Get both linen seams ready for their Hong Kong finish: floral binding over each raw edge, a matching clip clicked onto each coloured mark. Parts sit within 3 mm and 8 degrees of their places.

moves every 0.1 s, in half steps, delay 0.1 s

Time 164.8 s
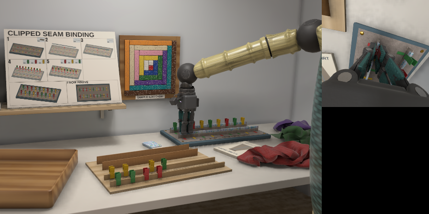C511 R524586603499600501463498593011e632491564

R501516498
R500514500
R500518500
hold
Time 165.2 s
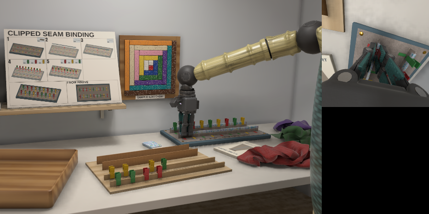C511 R524588603499600501463498593011e632492564

hold
R500512500
R500506500
R500502500
R500498500498500499517
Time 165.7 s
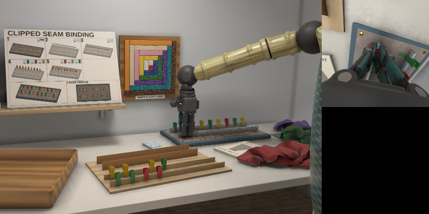C511 R524588603499600501463498593011e632492564

hold
hold
hold
R501496498
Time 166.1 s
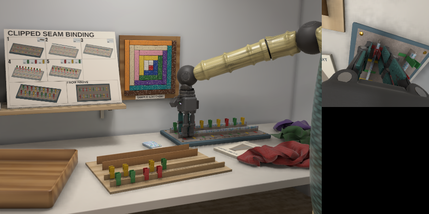C511 R524588603500600500463499593028e632492564

R500486500
R500476500
R500464500
R497458495
